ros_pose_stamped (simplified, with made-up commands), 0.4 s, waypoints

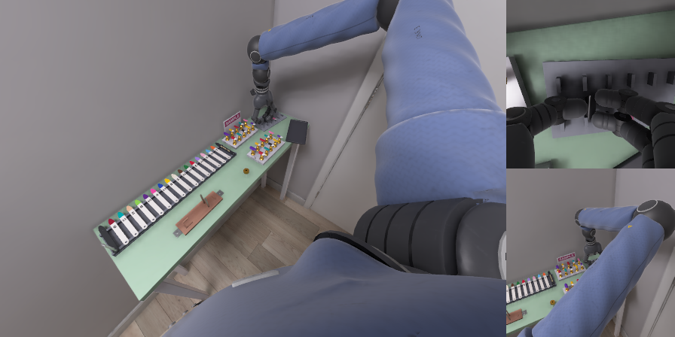R 842 -435 20, 7 -14 -99, 24 -96 15, 7, tips 0 -15 158, 15 14 160, -15 13 160. Base. Camera 127 -39 575, 58 -27 -77, -42 -91 0
pose: {position: {x: 0.8422, y: -0.4349, z: 0.0196}, orientation: {x: 0.989, y: 0.122, z: 0.026, w: 0.074}}
gripper: {position: 0.0065}
thumb: {thumb_x: 0.0000, thumb_y: -0.0155, thumb_z: 0.1584}
index: {index_x: 0.0152, index_y: 0.0145, index_z: 0.1598}
middle: {middle_x: -0.0152, middle_y: 0.0126, middle_z: 0.1596}
base: {forward: 0.0000, left: 0.0000, turn_left: 0.000}

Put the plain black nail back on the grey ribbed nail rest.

pose: {position: {x: 0.8428, y: -0.4334, z: 0.0176}, orientation: {x: 0.989, y: 0.125, z: 0.030, w: 0.075}}
gripper: {position: 0.0050}
thumb: {thumb_x: 0.0000, thumb_y: -0.0154, thumb_z: 0.1578}
index: {index_x: 0.0152, index_y: 0.0134, index_z: 0.1592}
middle: {middle_x: -0.0152, middle_y: 0.0130, middle_z: 0.1593}
